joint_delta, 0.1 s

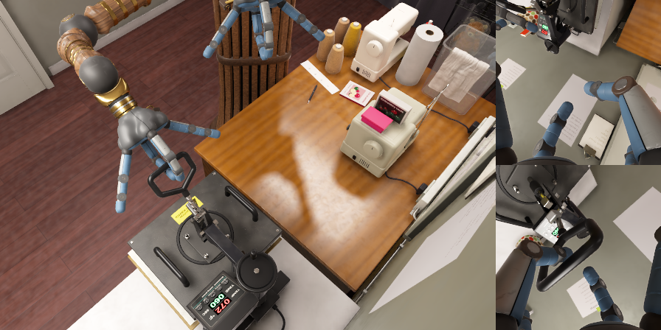R joints 54 82 -66 89 90 -62 -11, 894 -270 1379, 59 52 -62, 46 41 79, 31, tips 0 -25 176, 146 0 158, 0 25 179, -146 0 158. L joints 23 119 -72 119 -103 104 -77, 623 -31 1504, 74 11 -67, -66 -10 -74, 32, tips 0 26 179, 146 0 157, 0 -26 179, -146 0 157. Torso joints 467. Camera 1351 -125 2146, -52 3 -85, 7 100 0

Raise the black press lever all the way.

R520503513516512485498501t500500502i500500500m500500500r501500500 L500501501500501501501499t500501501i500500500m500500500r500500500
